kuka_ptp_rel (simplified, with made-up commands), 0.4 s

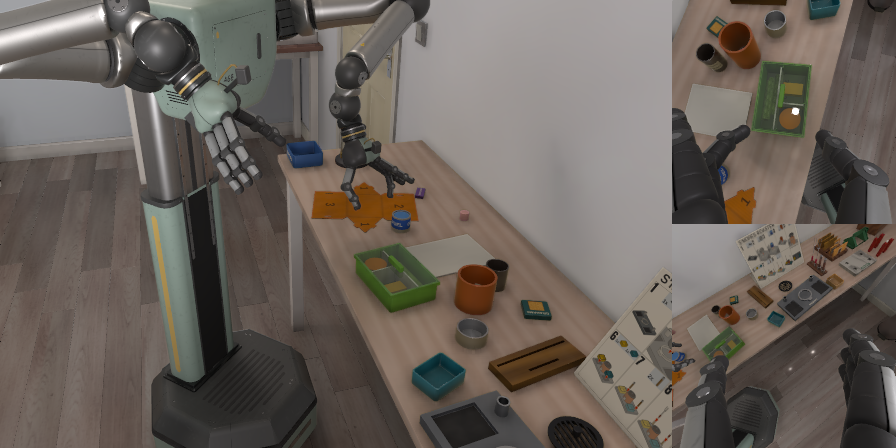R joints 52 108 -25 136 -60 11 -147, 462 -377 495, 65 20 -73, 24 -97 -5, 126, tips 0 -75 145, 23 74 147, 0 74 147, -23 74 147. L joints 102 26 -120 131 -58 -36 -115, 457 65 218, 45 -17 -87, -52 -85 -10, 76, tips 0 46 145, 23 -103 129, 0 -47 147, -23 -103 129. Torso joints 856. Base. Camera 1017 -1110 903, -42 75 -51, 87 50 1

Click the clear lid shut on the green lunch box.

R: PTP_REL {A1 -0.05, A2 -0.05, A3 0.04, A4 -0.02, A5 -0.03, A6 -0.02, A7 -0.01}
L: PTP_REL {A1 2.00, A2 0.46, A3 0.95, A4 3.17, A5 -2.33, A6 1.01, A7 3.36}
L: GRIP(74.9)
L: SET_middle({middle_x 0.0, middle_y 1.6, middle_z -0.1})
